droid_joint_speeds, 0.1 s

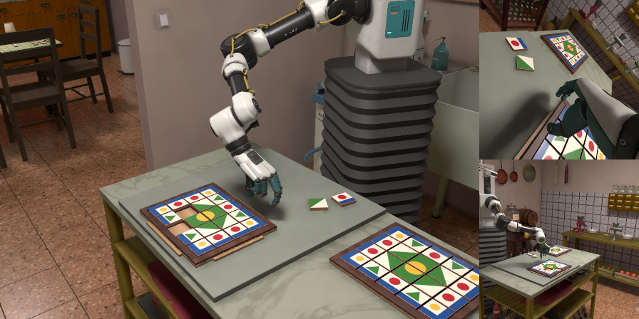R joints -13 69 88 101 -52 -58, 361 -506 79, 0 0 -100, 74 67 0, 60, tips 15 9 124, 24 85 126, 6 84 125, -10 40 66, -22 39 60. Torso joints 441. Base. Camera 1455 -749 751, -88 15 -45, 18 98 -3

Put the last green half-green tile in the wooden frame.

[-0.12, -0.14, 0.68, -0.38, -0.13, 0.13, 0.37, 0.000, 0.000, 0.000, 0.000, 0.000, 0.000, 0.000, 0.000, 0.000, 0.000, 0.000, 0.000, 0.000, 0.000, 0.000, 0.000, 0.000, 0.000, 0.00]
